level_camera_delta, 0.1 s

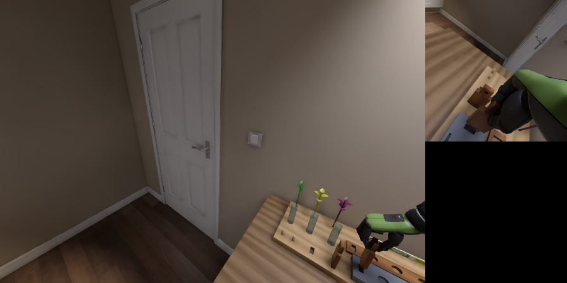R 523 510 332, 1 100 -1, -78 1 62, 7, tips 16 35 124, 23 57 125, 7 57 126, -10 42 56. Base. Head -1 23. Camera 675, 0 39 92, 100 0 0

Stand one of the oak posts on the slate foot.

R500506498499500499493t502520492i498490496m499489495r500500500 B500500500
